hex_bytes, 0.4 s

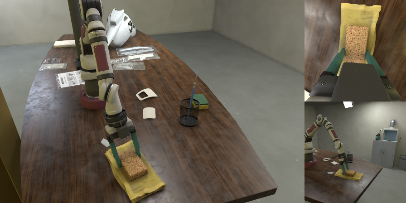R -83 571 573, 21 96 -19, -86 9 -51, 63. Camera 603, 0 52 86, 100 0 0

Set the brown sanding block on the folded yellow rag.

80080080080080080000A
